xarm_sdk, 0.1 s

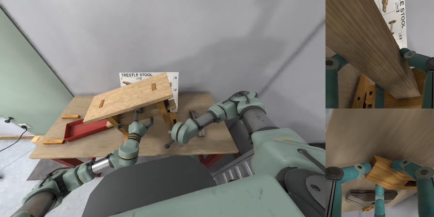R 401 -184 46, 38 -16 -91, 92 -2 39, 43, tips 0 -26 145, 27 16 146, -27 15 146. L 512 9 172, 93 -32 -15, 23 21 95, 69, tips 0 46 146, 36 -21 146, -36 -20 146. Base. Camera 106 -17 669, 65 -14 -75, -22 -98 0
right.set_servo_cartesian([400.6, -184.0, 46.3, 156.6, 7.8, 85.2])
right.set_gripper_position(255)
right.move_thumb(0.0, -25.8, 144.6)
right.move_index(27.0, 15.6, 146.2)
right.move_middle(-26.8, 15.4, 146.2)
left.set_servo_cartesian([511.6, 9.2, 172.5, 99.2, 16.0, 73.4])
left.set_gripper_position(415)
left.move_thumb(0.0, 45.6, 146.4)
left.move_index(35.7, -20.6, 146.5)
left.move_middle(-35.8, -20.3, 146.4)
base.move(0.0, 0.0, 0.0)

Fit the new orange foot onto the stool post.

right.set_servo_cartesian([405.3, -159.4, 38.9, 156.3, 7.9, 85.1])
right.set_gripper_position(163)
right.move_thumb(0.0, -22.8, 144.1)
right.move_index(0.9, 11.3, 135.2)
right.move_middle(-0.8, 10.9, 135.3)
left.set_servo_cartesian([510.5, 8.6, 174.9, 99.9, 15.0, 73.6])
left.set_gripper_position(327)
left.move_thumb(0.0, 10.3, 135.4)
left.move_index(15.8, 17.0, 130.5)
left.move_middle(-26.8, 15.9, 133.7)
base.move(-0.1, -0.2, 0.0)
